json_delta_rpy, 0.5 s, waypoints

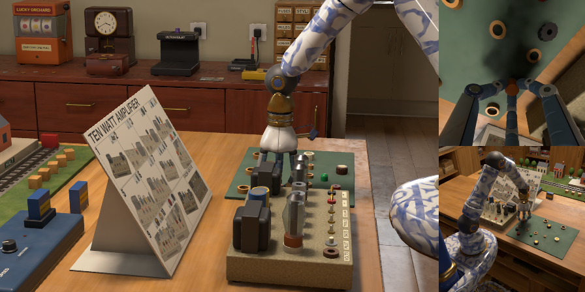R 482 -77 31, 1 0 -100, -5 100 0, 19, tips 0 -17 147, 15 9 147, -15 9 146. Base. Camera 341 1435 594, 17 -94 -30, -98 -18 0

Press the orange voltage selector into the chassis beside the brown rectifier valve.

{"arm": {"position": {"x": 0.0, "y": -0.1, "z": 14.0}, "grip": 0.02, "thumb": {"thumb_x": 0.0, "thumb_y": 16.4, "thumb_z": -8.3}, "index": {"index_x": -21.3, "index_y": -12.1, "index_z": -13.3}, "middle": {"middle_x": 19.3, "middle_y": -11.2, "middle_z": -12.3}}, "base": {"forward": -0.1, "left": 0.0, "turn_left": 0.0}}
